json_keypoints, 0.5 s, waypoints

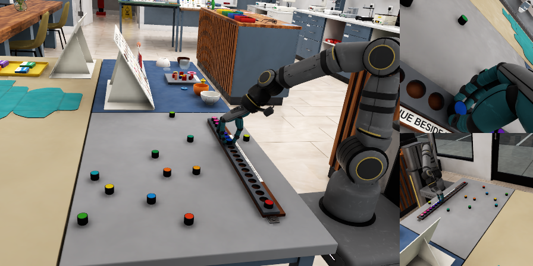R 326 -267 830, 0 0 -100, 96 -27 0, 16, tips 12 23 105, 20 52 106, 5 52 106. Base. Camera 700 678 1280, -26 -88 -40, -97 25 7
{"arm": {"points": [326.2, -266.2, 949.5, 309.0, -262.0, 829.5, 343.4, -271.5, 829.6], "thumb": [12.2, 23.4, 104.5], "index": [20.0, 51.5, 106.0], "middle": [4.8, 51.8, 105.6]}, "base": [0.0, 0.0, 0.000]}

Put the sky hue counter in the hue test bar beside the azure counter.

{"arm": {"points": [326.3, -266.4, 947.2, 301.8, -260.3, 827.1, 350.7, -273.9, 827.2], "thumb": [12.5, 16.2, 104.5], "index": [20.0, 61.9, 105.7], "middle": [4.8, 60.4, 105.6]}}
